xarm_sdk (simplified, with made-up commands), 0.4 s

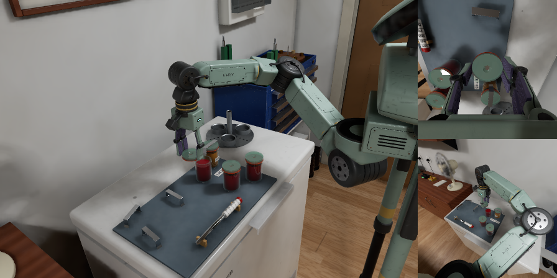R 696 77 133, 1 0 -100, 98 -17 1, 56. Base. Camera 256 806 659, 40 -77 -50, -90 -43 -6
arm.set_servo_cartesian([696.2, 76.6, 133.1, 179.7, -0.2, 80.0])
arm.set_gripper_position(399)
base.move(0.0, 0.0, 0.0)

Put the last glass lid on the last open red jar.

arm.set_servo_cartesian([675.0, 40.7, 123.5, 180.0, 0.2, 78.1])
arm.set_gripper_position(366)
base.move(-0.1, 0.1, 0.0)
